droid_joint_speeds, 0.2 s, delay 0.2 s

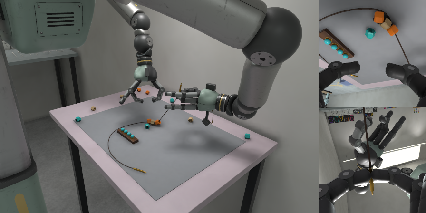R joints 62 48 -110 77 -1 76 -46, 437 -126 168, -32 95 -1, -95 -32 1, 0, tips 0 -12 129, 23 86 142, 0 6 131, -23 78 145. L joints 90 22 -122 109 -40 4 -38, 382 -11 104, -20 -36 -91, 86 -51 1, 33, tips 0 26 129, 23 -102 129, 0 -24 130, -23 -102 129. Torso joints 891. Base. Camera -137 -668 487, 60 67 -43, 75 -66 2

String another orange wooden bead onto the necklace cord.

[0.03, -0.02, -0.02, -0.02, -0.01, 0.03, 0.00, 1.00, 0.000, 0.000, 0.000, 0.000, 0.000, 0.000, 0.000, 0.000, 0.000, 0.000, 0.000, 0.000, -0.23, -0.52, -0.06, -0.45, -0.47, -0.15, 0.09, 0.74, 0.000, 0.000, 0.000, 0.000, 0.000, 0.000, 0.000, 0.000, 0.000, 0.000, 0.000, 0.000, -0.006, 0.000, 0.000, 0.00]
